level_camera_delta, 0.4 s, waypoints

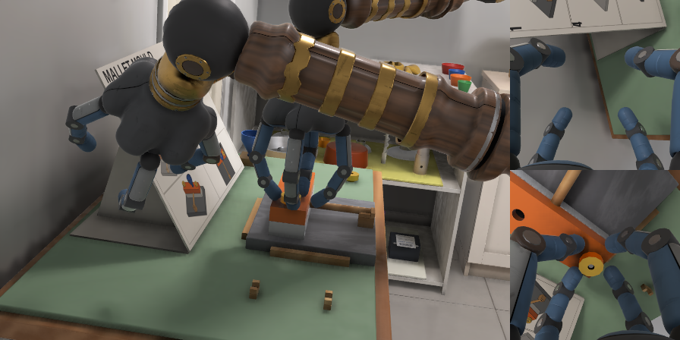R 96 372 995, 0 100 -1, -27 -1 -96, 41, tips 0 -30 179, 30 0 179, 0 30 179, -35 -2 180. L -134 278 846, -34 65 68, 94 25 22, 99, tips 0 59 179, 59 0 179, 0 -59 179, -59 0 179. Camera 470, 3 32 95, 100 -8 0

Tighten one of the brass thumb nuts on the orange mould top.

R493503499500482500481t500507497i489501495m500490495r512502495 L495502499500500500501t500500500i500500500m501500500r500500500
